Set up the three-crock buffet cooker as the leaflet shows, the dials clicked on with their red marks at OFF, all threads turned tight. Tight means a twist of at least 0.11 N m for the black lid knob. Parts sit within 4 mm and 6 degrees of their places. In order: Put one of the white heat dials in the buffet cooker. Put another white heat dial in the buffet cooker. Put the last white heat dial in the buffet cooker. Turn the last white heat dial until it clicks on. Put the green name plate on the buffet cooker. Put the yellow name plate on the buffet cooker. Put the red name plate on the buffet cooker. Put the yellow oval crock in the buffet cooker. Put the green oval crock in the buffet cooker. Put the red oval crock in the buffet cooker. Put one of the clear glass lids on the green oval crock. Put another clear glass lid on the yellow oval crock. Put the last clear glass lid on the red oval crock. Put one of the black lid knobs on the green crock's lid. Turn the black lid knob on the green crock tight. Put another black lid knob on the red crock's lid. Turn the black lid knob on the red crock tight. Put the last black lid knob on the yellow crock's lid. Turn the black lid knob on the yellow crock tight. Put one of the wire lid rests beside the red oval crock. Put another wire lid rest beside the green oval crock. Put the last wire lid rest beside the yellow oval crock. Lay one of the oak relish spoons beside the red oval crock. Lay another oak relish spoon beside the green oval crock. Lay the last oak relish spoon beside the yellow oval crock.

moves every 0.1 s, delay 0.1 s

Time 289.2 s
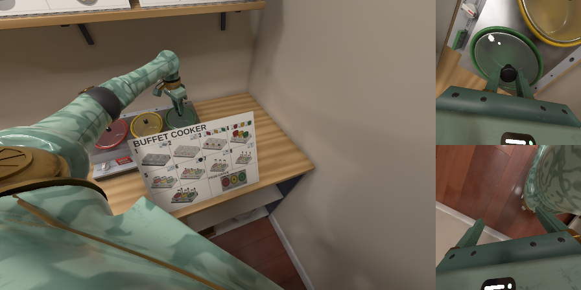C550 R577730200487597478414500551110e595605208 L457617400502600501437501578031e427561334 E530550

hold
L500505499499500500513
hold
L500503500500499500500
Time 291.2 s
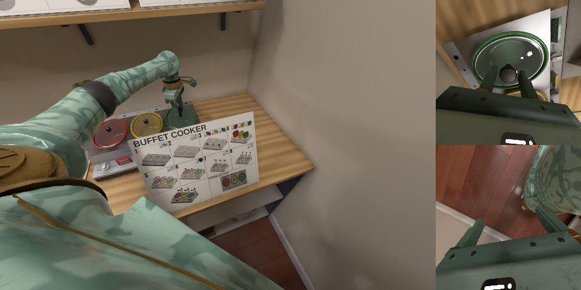C550 R577730200487597478414500551110e595605207 L458617400502600500505500400044e426557335 E530550

L500500500500445500500
L500500500500445500500
L500500500500445500500e499494501
L500499499500444500500
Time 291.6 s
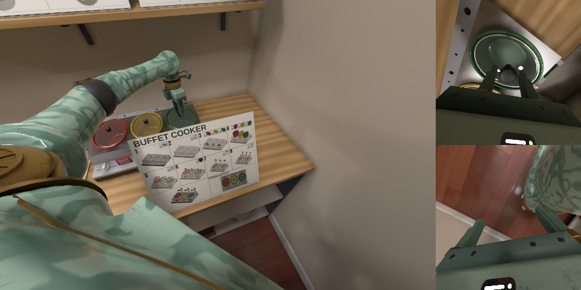C550 R577730200487597478414500551110e596605207 L458617400501600500577499436044e426556335 E530550

L500499499500444500500
L499499500500445500500
L499499500500444499500
L500500500500444499500
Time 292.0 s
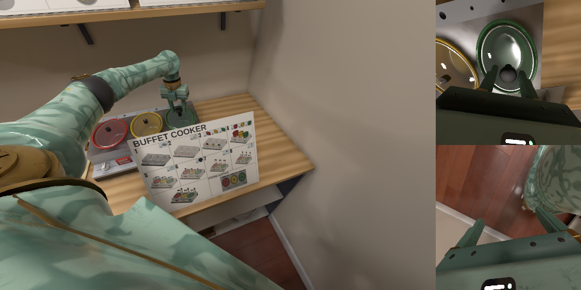C550 R577729200487597478414500551110e596605207 L458617400501600500599499514044e425554335 E530550

L500500499500445500500
L500499500500445500500
L500499500500444500500
L500500500500444500500e500492501
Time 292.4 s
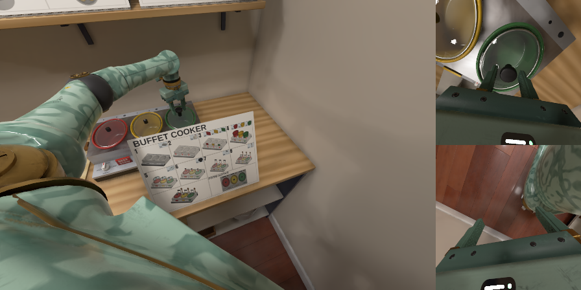C550 R577729199487597478414500551110e596605207 L458617400502600500557499582044e425553335 E530550

L500500499500444500500
L499499500500448500500
L500499500500468500500
L500499500500488500500
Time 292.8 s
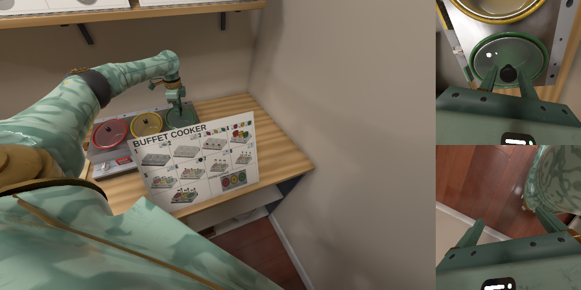C550 R577729199487597478414500551110e596605207 L457617400501600500483501599044e425551336 E530550

hold
hold
L500500499501500500460
L500500499501500500460
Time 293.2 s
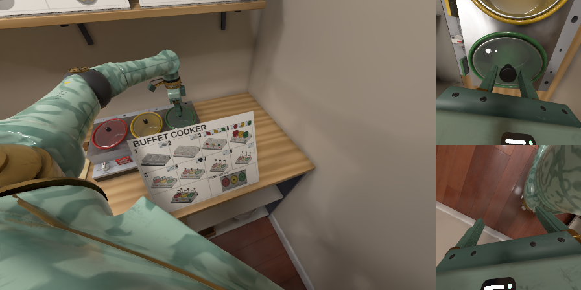C550 R577729199487597478414500551110e596605207 L458617400501600500479500598044e425551336 E530550

L500500500500500500460
L500500500500500500490
L500500500500504500490
L500500499500523500490
